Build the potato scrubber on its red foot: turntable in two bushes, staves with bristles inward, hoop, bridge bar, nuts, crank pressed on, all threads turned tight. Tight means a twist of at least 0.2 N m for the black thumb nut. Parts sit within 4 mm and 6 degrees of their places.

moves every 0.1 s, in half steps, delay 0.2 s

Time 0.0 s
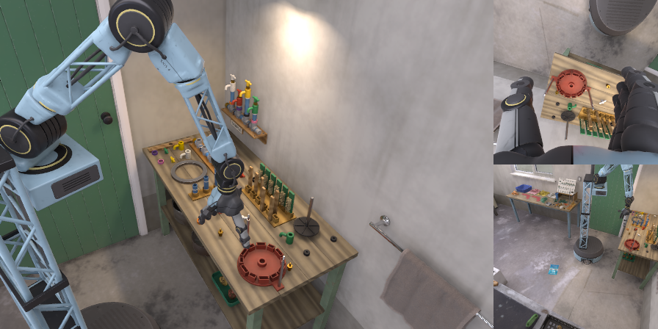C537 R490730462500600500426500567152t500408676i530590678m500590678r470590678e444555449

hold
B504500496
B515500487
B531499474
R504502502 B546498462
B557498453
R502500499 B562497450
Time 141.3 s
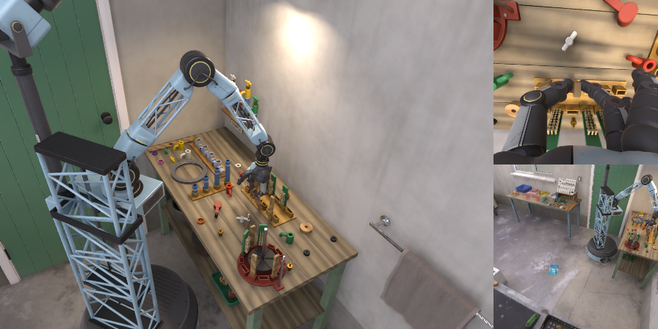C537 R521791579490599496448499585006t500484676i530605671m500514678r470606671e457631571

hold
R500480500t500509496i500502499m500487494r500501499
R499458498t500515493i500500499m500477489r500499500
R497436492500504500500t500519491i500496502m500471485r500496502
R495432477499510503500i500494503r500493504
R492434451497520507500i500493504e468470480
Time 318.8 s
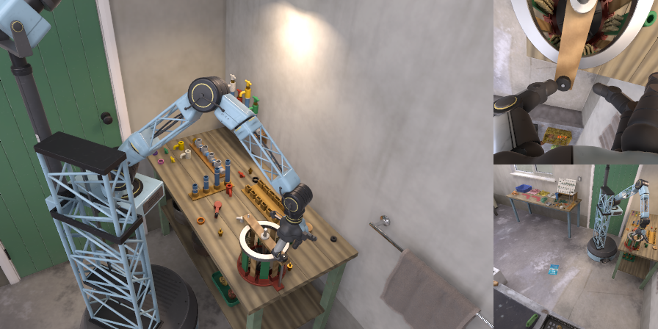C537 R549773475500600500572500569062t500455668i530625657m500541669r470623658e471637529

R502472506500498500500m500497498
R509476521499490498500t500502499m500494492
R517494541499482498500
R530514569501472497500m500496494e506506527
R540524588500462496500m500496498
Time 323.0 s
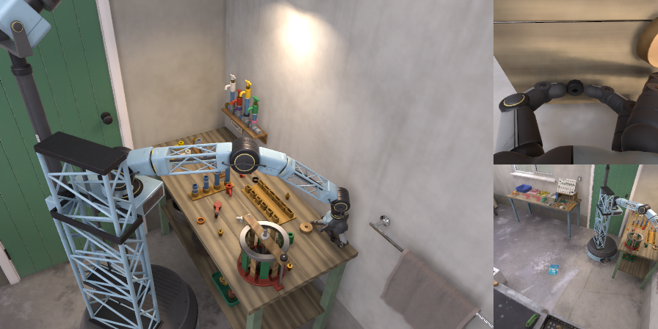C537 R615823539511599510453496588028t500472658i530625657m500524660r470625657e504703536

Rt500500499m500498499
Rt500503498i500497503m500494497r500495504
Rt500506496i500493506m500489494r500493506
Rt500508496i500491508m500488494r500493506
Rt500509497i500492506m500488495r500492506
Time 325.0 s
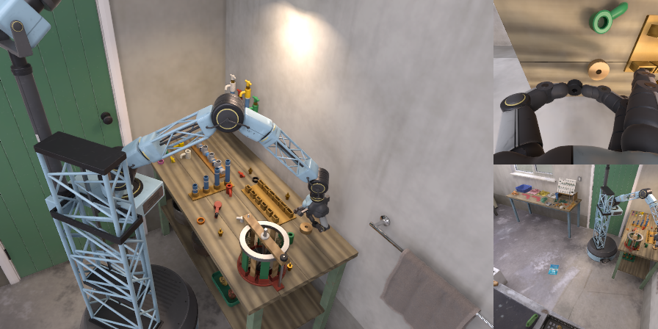C537 R586795535512599510451497587021t500475658i530608670m500519659r470599675e486655536

R399448487e431422492
R399448487e427424495
R398448490501496502500e425428494
R397448488
R399448487499496503500
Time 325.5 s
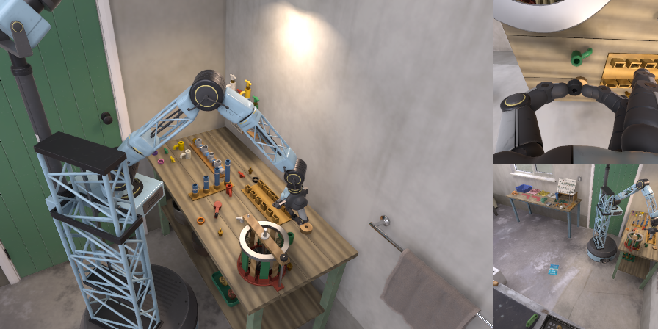C537 R560782532512599510449497586021t500475658i530608670m500519659r470599675e468634534

R399448487
R399448487499496503500
R399448487
R401450488
R407452489499496503500
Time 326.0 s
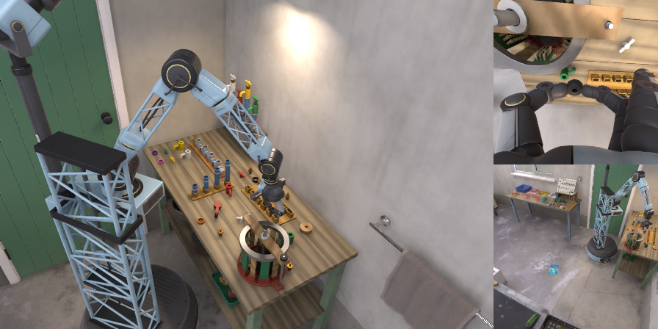C537 R534769529511599510446497584021t500475658i530608670m500519659r470599675e447617532

R422464491
R444480491
R468504495
R487524499
R497526499
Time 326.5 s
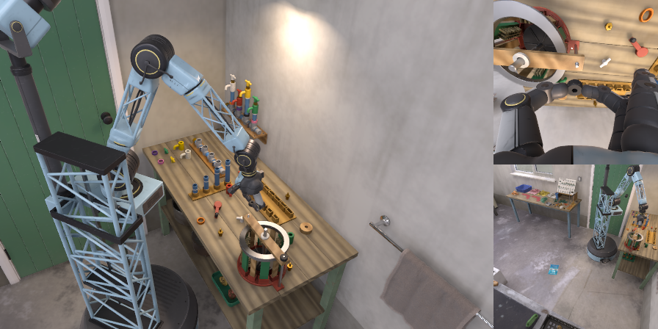C537 R513759527511599510445497583021t500475658i530608670m500519659r470599675e426606530

R500516500
R500506500
hold
hold
hold
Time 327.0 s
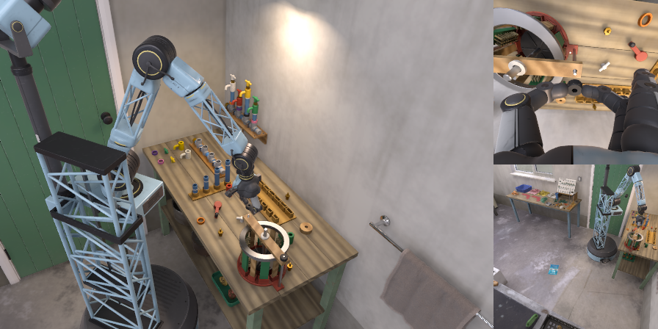C537 R511763526510599510445497583021t500475658i530608670m500519659r470599675e428607530

hold
R501512502
R500524504501500497500
R500536504
R499536503499500498500
R500536500499500498500
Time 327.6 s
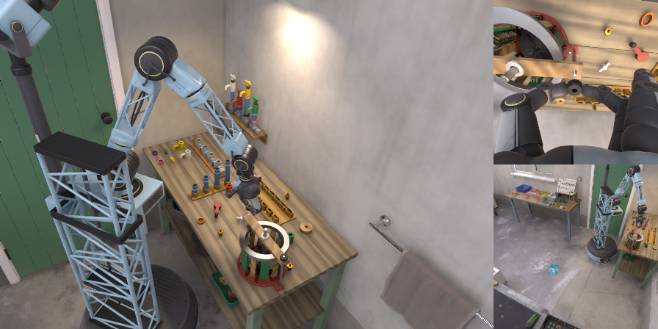C537 R511765527510599510445497583021t500475658i530608670m500519659r470599675e430608530

R500530500
R499518498
hold
hold
hold
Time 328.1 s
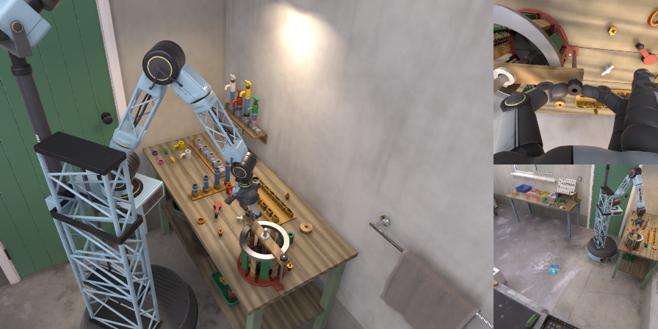C537 R511773527511599510445498583021t500475658i530608670m500519659r470599675e436611529

R500502500
R500506500
R500508500
R500508500
R500510500
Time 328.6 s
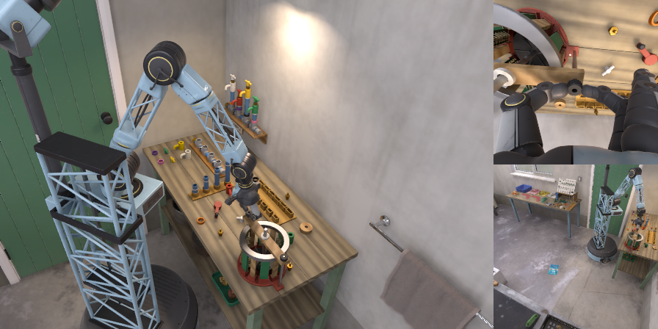C537 R511774527512599510445498583021t500475658i530608670m500519659r470599675e437611529

R501512502i500499500m500487495r500500499
R501512502t500508496m500489496
R501510502t500507497i500498501m500491497r500499500
R500500500t500508496i500495503m500489496r500496501
R501498502i500494503m500488495
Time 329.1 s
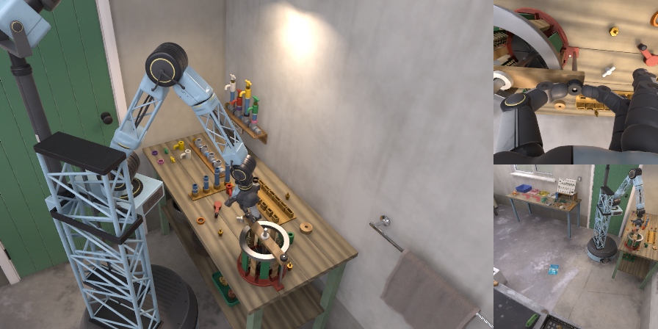C537 R511776527512599510445498583021t500475658i530607671m500520659r470598675e438612528

R501500502
Rt500509496i500497502m500487495
Ri500496502
hold
Ri500499500
R502502503500512500500i500499500
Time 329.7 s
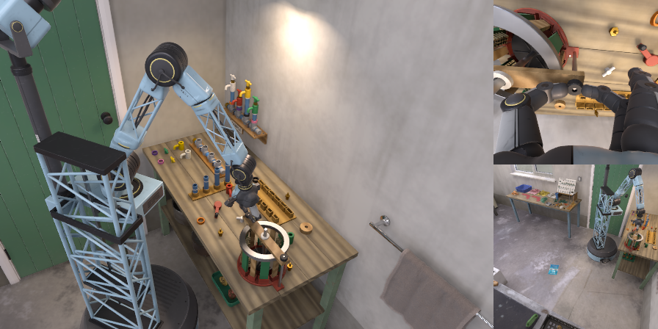C537 R511776527512599510445498583020t500475658i530599675m500519660r470594676e438612528

R502504503500528500500i500498500
R502504503500550500500i500497501
R502504503500568500500
R502504503500576500500
R502504503498576501500
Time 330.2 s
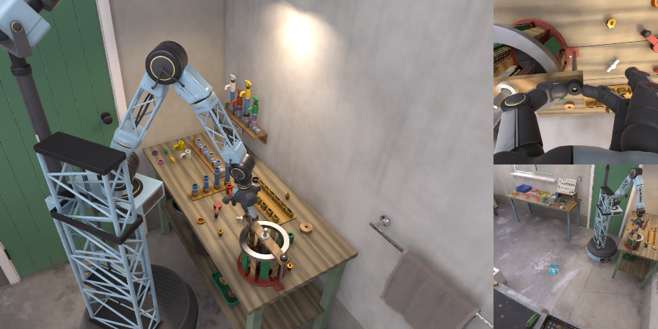C537 R511776527514599507466498594020t500475658i530595676m500519660r470594676e438612531

R503504505498576501500
R505504504500576500500
R504504502500574500500
R504506502500574500500e508518578
R504506502500576500500
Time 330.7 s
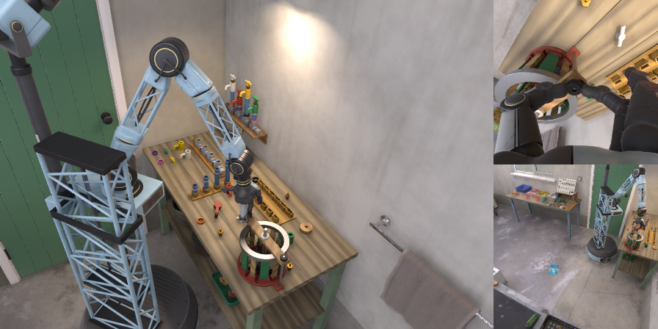C537 R512776527515599497531498595020t500475658i530595676m500519660r470594676e437612546

R504506502500580500500
R504504502500580500500
R504504502498570501500
R504506502498552501500
R503506501500528500500
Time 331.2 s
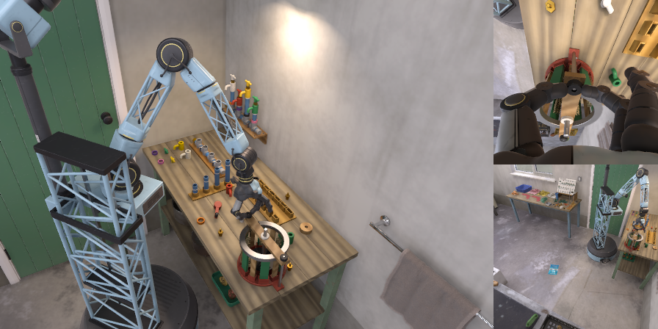C537 R512776527511599489583498556020t500475658i530595676m500519660r470594676e439617564

hold
R501504502500502500500
hold
hold
R500500500
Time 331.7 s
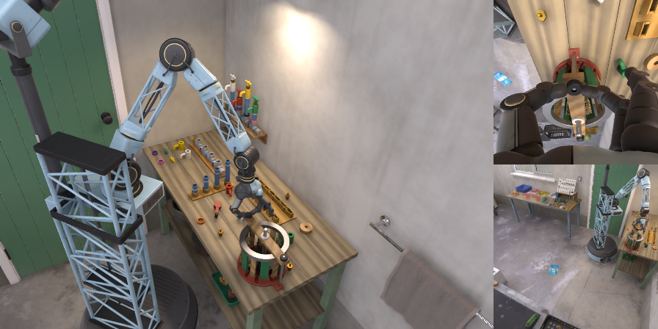C537 R512776527508599486591498540020t500475658i530595676m500519659r470594676e440620571

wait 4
R500500500
hold
hold
hold
R501504502500504500500t500506497m500492497
R501506502500506500500t500501500m500498500
Rt500499500m500501500
hold
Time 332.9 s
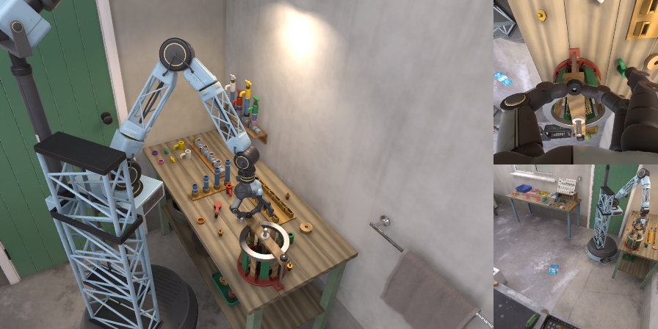C537 R512776527508599486592498540020t500475658i530595676m500519660r470594676e439620571

Rt500499500m500501500
Rt500499500m500501500
Rt500496500i500502499m500505500r500502499
Rt500492501i500514493m500511501r500514493
Rt500488501i500520489m500514501r500517491
R500502500500498500500t500488505i500519488m500512503r500520488
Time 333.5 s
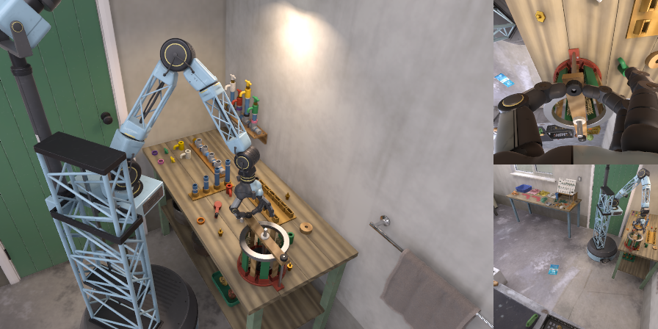C537 R512776527508599486592498538028t500471658i530596676m500523659r470595675e440620572

R500500500500486500500t500489510i500515489m500511508r500514490
R500500500500472500500t500494508i500511491m500507508r500511492
R500498500501448502500t500499504r500508494
R499496498504428502500i500504496m500501502
R499496498504416502500t500500501r500504497
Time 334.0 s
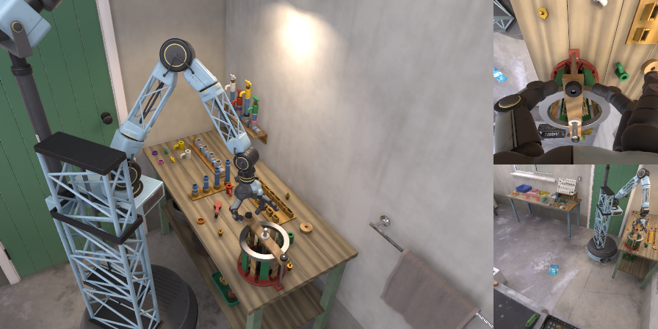C537 R512777527509599487587498550060t500457666i530621660m500540668r470619661e440619570

R498494497504414502500t500501499
R497496499502412503500i500501499
R497496499502410506500t500500499e499490436
R499496498502408506500
R500494500499406506500
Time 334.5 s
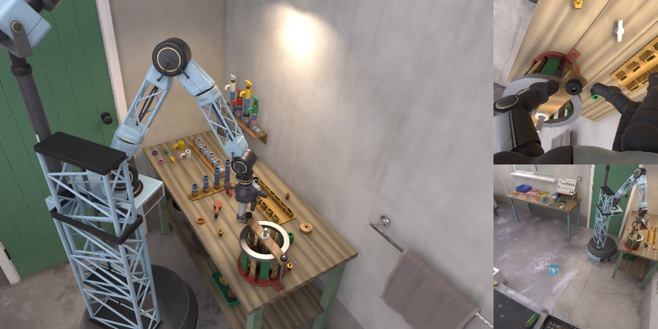C537 R512776527512599497531499595059t500458667i530624657m500541669r470625657e439614550

R503494498499402503500
R513492501499398503500t500504499
R523492506499396503500t500507498
R536492515497392499500t500507498
R544490524496386498500t500507498
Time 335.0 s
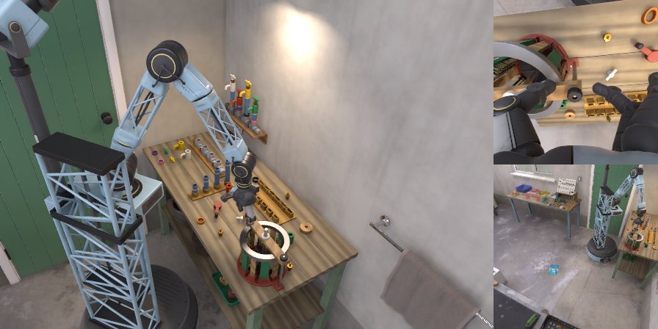C537 R506775524503600504454498589064t500453668i530624657m500541669r470625657e438612536

R508504509500514500500t500505499 B500500500
Rt500501501
R468510480t500498501
R488502489t500496502
hold
